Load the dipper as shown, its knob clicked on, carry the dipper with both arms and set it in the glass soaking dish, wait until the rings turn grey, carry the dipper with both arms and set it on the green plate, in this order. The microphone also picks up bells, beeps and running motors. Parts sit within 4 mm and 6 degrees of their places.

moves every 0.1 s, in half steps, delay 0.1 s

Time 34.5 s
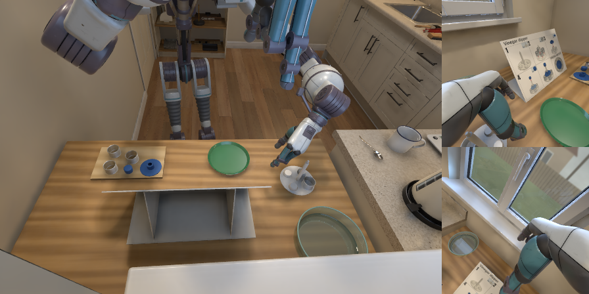C549 R521540334499600500527500404083t521486652i522625654m509555593e429558377 L555655381461591513533501594047t522489653i521396655m508446593e612632506

L390502516495510490500
L389502514495510490500
L390504512495510490500
L390508512495510490500
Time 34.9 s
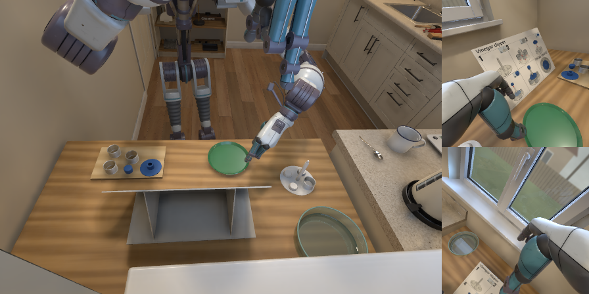C549 R521540335499600500527500404083t521486652i522625654m509555593e429558377 L533654385468594511540503592047t522489653i521396655m508446593e606637501

L388508509495510490500
L389508507495512490500
L391510508495512490500
L391512508495510490500
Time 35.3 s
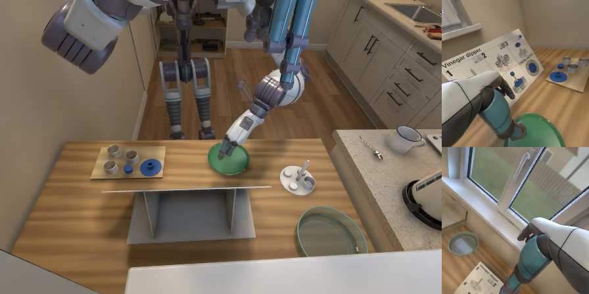C549 R521540335499600500527500404083t521486652i522625654m509555593e429558377 L510656387477597510548503588047t522489653i521396655m508446593e597643491

L391514506493510489500
L389512506493510489500
L389514506495510490500
L389514506495510490500
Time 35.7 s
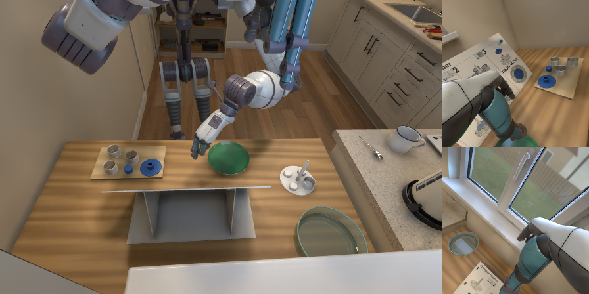C549 R521540334499600500527500404083t521486652i522625654m509555593e429558377 L487659388485599507554503584047t522489653i521396655m508446593e584648481

L390516504495510490500
L390514504495510490500
L389514506495510490500
L391512506494510492500
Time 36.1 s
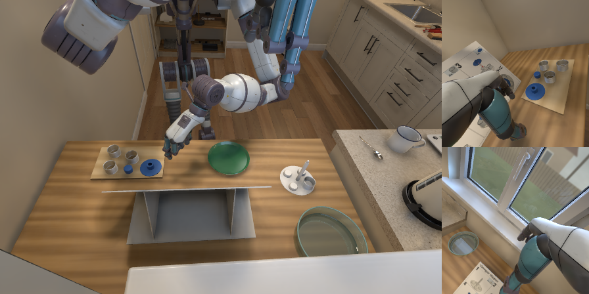C549 R521540334499600500527500404083t521486652i522625654m509555593e429558377 L465662389492600504560501580047t522489653i521396655m508446593e568652470

L391512506494508492500
L391512506496506492500
L393510507495506494500
L400508507497506497500
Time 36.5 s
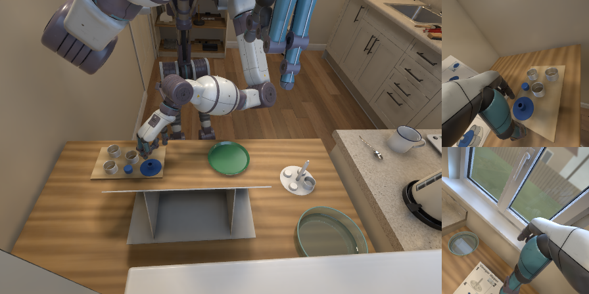C549 R521540334499600500527500404083t521486652i522625654m509555593e429558377 L442665391499600502564500577047t522489653i521396655m508446593e550654462

L412506506
L429504505498500499500
L448502505498500499500
L465500506
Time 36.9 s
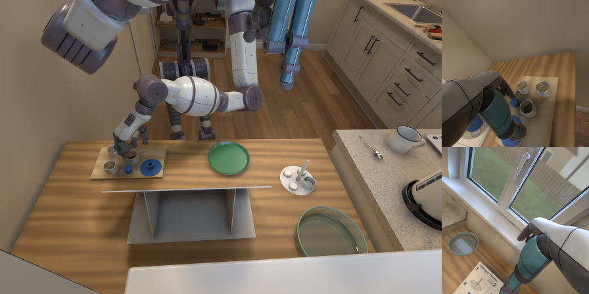C549 R521540334499600500527500404083t521486652i522625654m509555593e429558377 L425666392500600500566500575047t522489653i521396655m508446593e537654459

L482500503
hold
hold
hold
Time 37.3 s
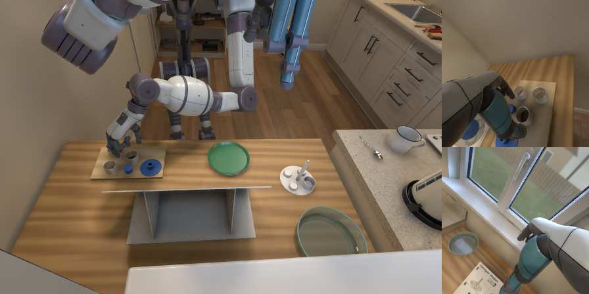C549 R521540334499600500527500404083t521486652i522625654m509555593e429558377 L422666392500600500566500575047t522489653i521396655m508446593e535654458

hold
L499512497t500496500i500503500
L499526497t500493500i500507500
L501538498t500490500i500510500
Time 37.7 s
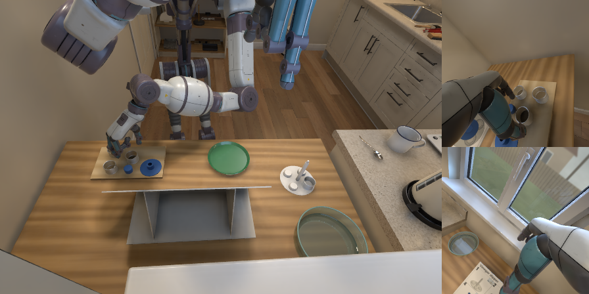C549 R521540334499600500527500404083t521486652i522625654m509555593e429558377 L421668392500600500566500575043t522486653i521398655m508446593e535655459

L501542496t500489500i501511500
L501542496t500490500i501511500
L501538498t500491500i501511500
L500528500t500491500i500505500
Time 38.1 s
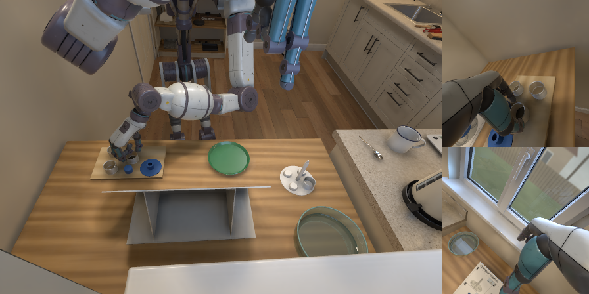C549 R521540334499600500527500404083t521486652i522625654m509555593e429558377 L422677391500600500566500575025t522474653i523412655m508446593e536657462

L500520500t500502500i500501500
L500512500t501496499i501506499m500500499
Lt501490497i501513497m500501496
Lt501485497i502517496
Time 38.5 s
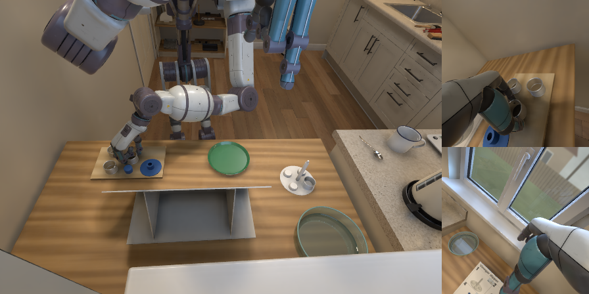C549 R521540334499600500527500404083t521486652i522625654m509555593e429558377 L421679391500600500566500575023t522473653i523413655m508446591e536658463

Lm500500496
Lt501484497i502517497m500500496
Lm500500496
Lt501483497m500500496
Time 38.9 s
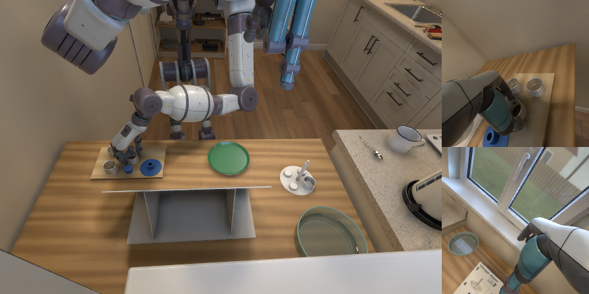C549 R521540334499600500527500404083t521486652i522625654m509555593e429558377 L421679391500600500566500575023t521473653i522414655m508446586e536658463

Lm500500496
hold
Lm500500496
L500498500e504496493
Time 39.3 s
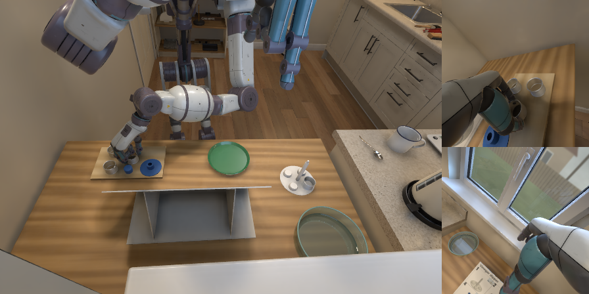C549 R521540334499600500527500404083t521486652i522625654m509555593e429558377 L421679391500600500566500575023t521473653i522414655m509446582e536658463

L500484500
L502464501m500498498
L515442500
L535432500
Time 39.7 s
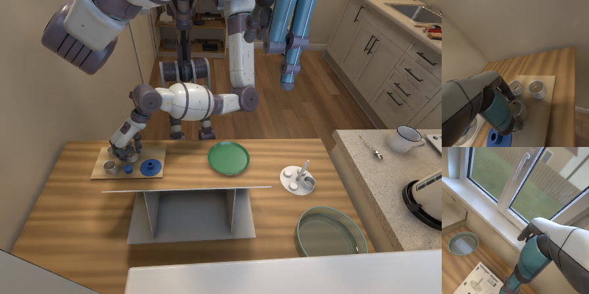C549 R521540334499600500527500404083t521486652i522625654m509555593e429558377 L424671392500600500566500575023t521473653i522414655m508444578e537656461

L566436497500498500500
L588450494502494501500
L602460488502488501500
L603462484501482498500
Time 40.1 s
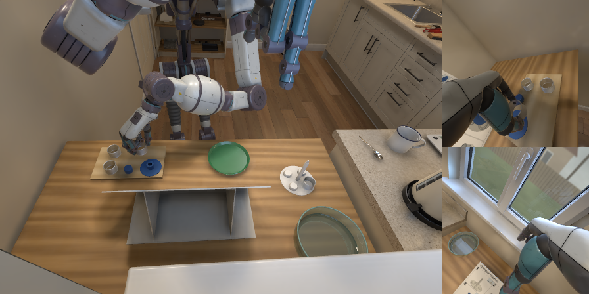C549 R521540334499600500527500404083t521486652i522625654m509555593e429559377 L439661390499600500562501578023t521473653i522414655m508444578e548654461

L603464479501478498500
L599466476501476498500e556486509
L601468473501472498500e554486508
L601468471501470498500
